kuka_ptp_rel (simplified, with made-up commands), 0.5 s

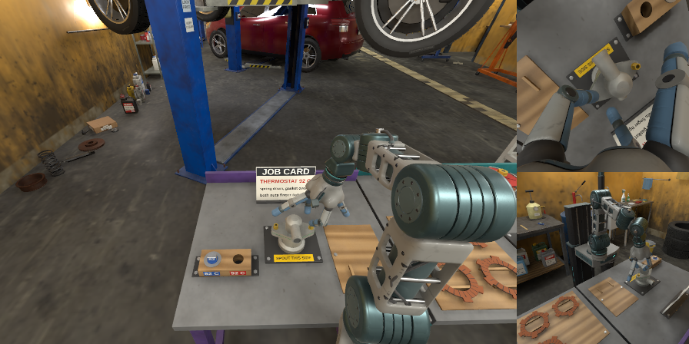R joints 31 -24 -3 118 -28 60 10, 507 -25 1006, 5 23 -97, 99 12 8, 25, tips 0 -22 157, 121 0 141, 0 22 158, -123 0 139. Torso joints 573. Base. Camera 27 159 1558, 79 -3 -61, -4 -100 0

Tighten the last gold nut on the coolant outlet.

PTP_REL {A1 -19.40, A2 -19.48, A3 -8.96, A4 5.53, A5 47.43, A6 -2.59, A7 -39.55}
GRIP(24.8)
SET_index({index_x 1.0, index_y 0.0, index_z -0.7})
SET_ring({ring_x -1.0, ring_y 0.0, ring_z -0.8})
